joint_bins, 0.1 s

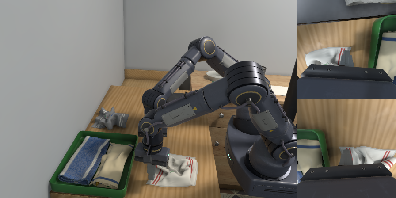R joints -29 63 11 69 -29 64 -44, 501 106 27, 0 0 -100, -100 -10 0, 0. L joints 15 35 14 97 -35 54 -80, 484 263 29, -1 0 -100, 99 -15 -1, 0. Torso joints 485. Base. Camera 418 987 706, 10 -88 -46, -99 -13 2

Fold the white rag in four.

128 129 128 127 128 128 128 7 128 127 128 129 128 127 128 93 128 128 128 128
